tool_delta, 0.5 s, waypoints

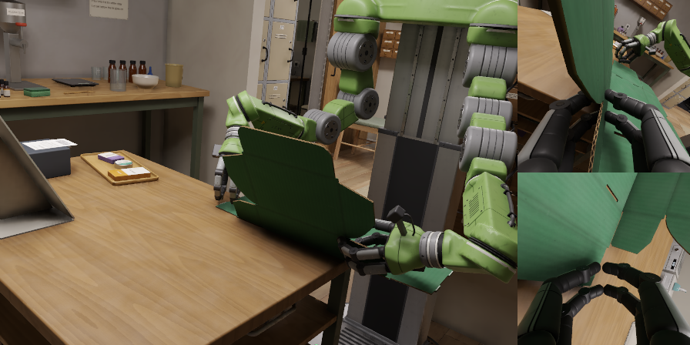R -43 386 1026, -8 74 -67, -9 -67 -74, 1, tips 19 -11 143, 18 6 140, -18 6 141, -18 -8 141. L 202 369 783, -73 32 61, 46 -42 78, 0, tips 18 7 144, 18 -6 143, -18 -6 144, -18 7 144. Base. Camera 1277, 3 30 96, 100 -9 0

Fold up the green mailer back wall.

R501493506500500500532t500484505i500517506m500517506r500481506 L500500500500499500500t500499499i500503499m500502499r500497498 B500500500
